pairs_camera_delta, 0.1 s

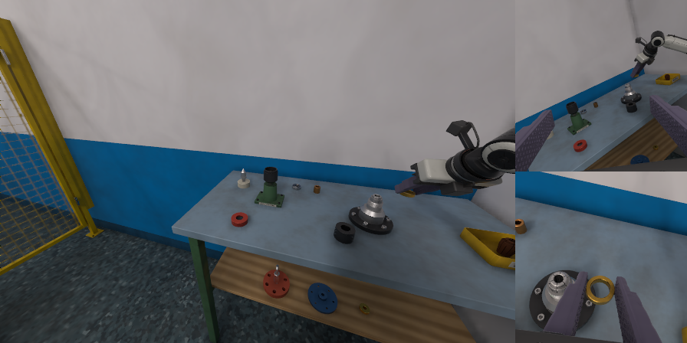R 446 53 508, 14 34 93, 98 8 -17, 37. L -241 44 122, 76 -20 62, 64 43 -64, 128. Camera 398, 0 -92 -40

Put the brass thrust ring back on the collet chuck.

R: position x=-37 y=-7 z=+20 rotation rx=+1.0 ry=-8.1 rz=-3.5 grip=-10 | L: position x=+0 y=+0 z=+0 rotation rx=+0.0 ry=-0.1 rz=+0.0
